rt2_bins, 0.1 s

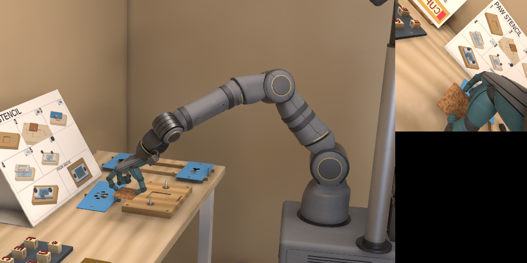R 584 170 926, 0 0 -100, 99 -14 0, 33, tips 13 8 93, 13 69 92, 5 38 54. Base. Camera 179 1667 1549, 14 -95 -28, -99 -16 4

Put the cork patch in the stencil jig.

0 128 128 131 128 128 128 199 128 128 128 128 128 128 128 128 128 128 128 128
